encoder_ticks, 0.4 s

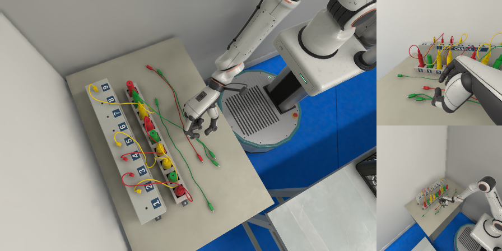R joints 4 40 122 -33 -48 76, 648 125 79, 14 60 -79, 99 -9 10, 8, tips 25 45 155, 25 88 157, 9 62 105, -14 57 94, -30 56 84. Torso joints 580. Base. Camera 849 273 891, -20 -25 -95, -89 45 7
2099,2498,3439,1670,1499,2908,8,25,45,155,25,88,157,9,62,105,-14,57,94,-30,56,84,580,0,0,2048

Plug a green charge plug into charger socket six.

2048,2520,3371,1463,1615,2925,7,25,45,155,25,87,156,8,62,106,-14,57,94,-30,56,84,580,0,0,2048
